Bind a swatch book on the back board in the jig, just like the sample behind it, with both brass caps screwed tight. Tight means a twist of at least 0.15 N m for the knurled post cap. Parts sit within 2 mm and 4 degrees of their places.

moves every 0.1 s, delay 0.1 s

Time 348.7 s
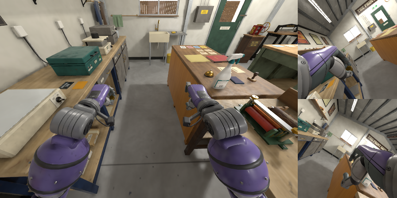C542 R543577337500579562499438579028t516517607i516576608m506543574r490540566e571605239 L455576337500579562500562421015t516469624i524438626m507439625r490457556e427605239 E500542

B549500499
B552500499
B555500500
B558500500
B560500500
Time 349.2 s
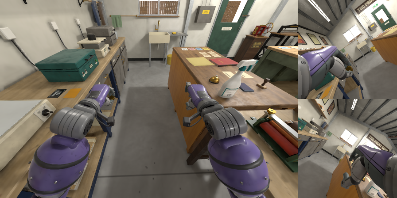C542 R543577337500579562499438579028t516517607i516576608m506543574r490540566e571605238 L455576337500579562500562421015t516469624i524438626m507439625r490457556e427605238 E500542

B561500500
B564500500
B566500499
B568500499
B569500500
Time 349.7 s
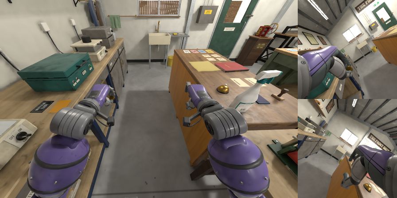C542 R543577337500579562499438579028t516517607i516576608m506543574r490540566e571605237 L455576337500579562500562421015t516469624i524438626m507439625r490457556e427605237 E500542

B570500500
B573500500
B573500500
B575500500
Lt500484495 B575500499
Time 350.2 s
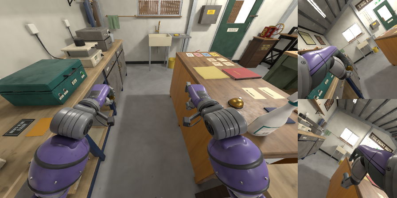C542 R543577337500579562499438579028t516517607i516576608m506543574r490540566e571605237 L455576337500579562500562421015t516469624i524438626m507439625r490457556e427605237 E500542

B574500499
B574500500
B573500500
B573500500
B573500499
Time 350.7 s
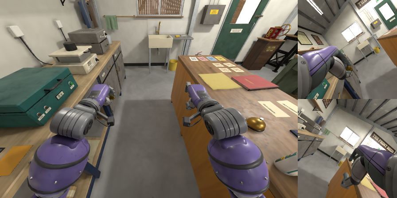C542 R543577337500579562499438579028t516517607i516576608m506543574r490540566e571605237 L455576337500579562500562421015t515469624i524439626m507438626r490457556e427605237 E500542

B571500499
B570500500
B568500500
B564500500
B562500500
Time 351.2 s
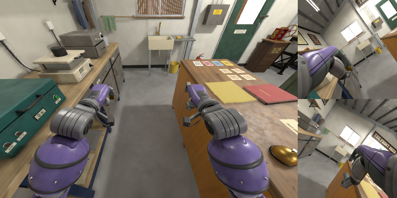C542 R543577337500579561499439579028t516517607i516576608m506543574r490540566e571605237 L455577337500579562500562421015t515469624i524439626m507438626r490457556e427605237 E500542

B560500500
B558500499
B555500499
Lt503484495i499510497m499507497 B553500500
B549500500
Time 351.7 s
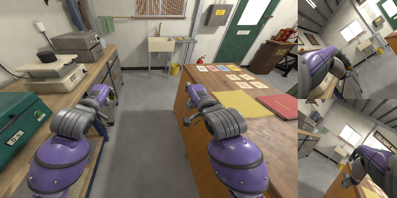C542 R543577337500579561499439579028t516517607i516576608m506543574r490540566e571605238 L455577337500579562500562421015t515469624i524439626m507438626r490457556e427605238 E500542

B545500500
B541500500
B539500500
B535500500
B531500500
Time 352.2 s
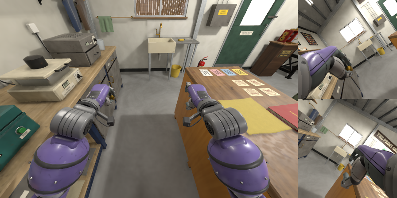C542 R543577337500579562499438579028t516517607i516576608m506543574r490540566e571605239 L455577337500579562500562421015t515469624i525439626m506439625r490457556e427605239 E500542

B526500500
B522500500
B518500500
B515500500
B510500500
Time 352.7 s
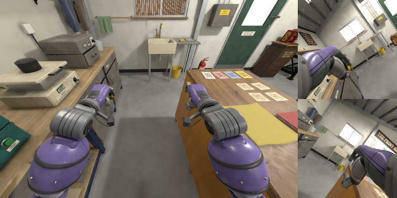C542 R543577337500579562499438579028t516517607i516576608m506543574r490540566e571605240 L455577337500579562500562421015t515469624i525439626m506439625r490457556e427605240 E500542

B505500500
B502500499
B503500499
B507500500
B512500501
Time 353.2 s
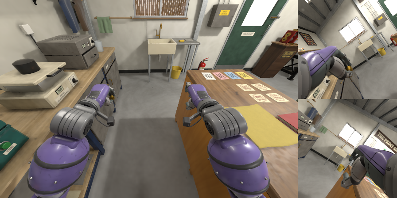C542 R543577337500579562499438579028t516517607i516576608m506543574r490540566e571605241 L455576337500579562500562421015t515469624i525439626m506439625r490457556e427605241 E500542

B517500500
B522500500
B525500500
B529500500
B533500500
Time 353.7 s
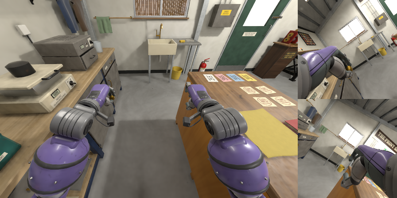C542 R543577337500579562499438579028t516517607i516576608m506543574r490540566e571605240 L455576337500579562500562421015t515469624i525439626m506439625r490457556e427605240 E500542

B537500500
B541500500
B544500500
B548500500
B551500500
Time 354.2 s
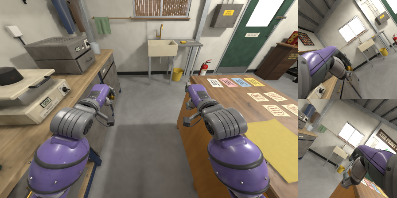C542 R543577337500579562499438579028t516517607i516576608m506543574r490540566e571605239 L455576337500579562500562421015t515469624i525439626m506439625r490457556e427605239 E500542

B554500499
B557500499
B559500500
B562500500
B565500500
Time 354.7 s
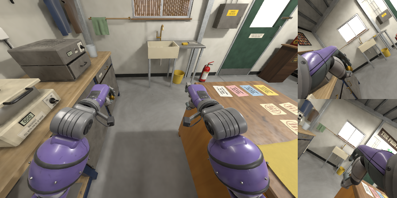C542 R543577337500579562499438579028t516517607i516576608m506543574r490540566e571605238 L455576337500579562500562421015t515469624i525439626m506439625r490457556e427605238 E500542

B567500500
B568500500
B570500500
B573500500
B573500500
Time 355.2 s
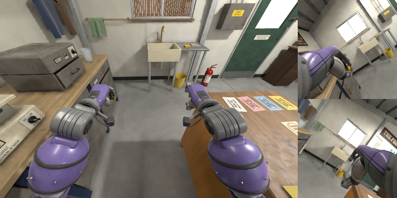C542 R543577337500579562499438579028t516517607i516576608m506543574r490540566e571605237 L455576337500579562500562421015t515469624i525439626m506439625r490457556e427605238 E500542

B573500500
B575500500
B575500499
B573500499
B575500500
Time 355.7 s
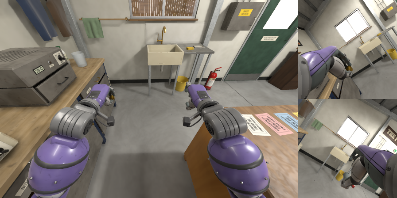C542 R543577337500579561499439579028t516517607i516576608m506543574r490540566e571605236 L455577337500579562500562421015t515469624i525439626m506439625r490457556e427605236 E500542

B575500500
B572500500
B572500500
B570500500
B570500500
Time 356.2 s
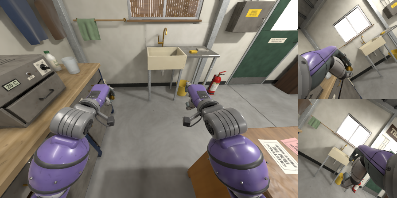C542 R543577337500579562499438579028t516517607i516576608m506543574r490540566e571605237 L455576337500579562500562421015t515469624i525439626m506439625r490457556e427605237 E500542

B568500500
B565500500
B564500500
B561500500
B559500499
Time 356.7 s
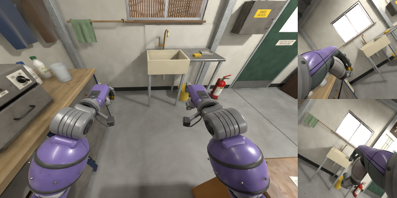C542 R543577337500579562499438579028t516517607i516576608m506543574r490540566e571605237 L455576337500579562500562421015t515469624i525439626m506439625r490457556e427605238 E500542

B557500499
B554500500
B550500500
B545500500
B543500500
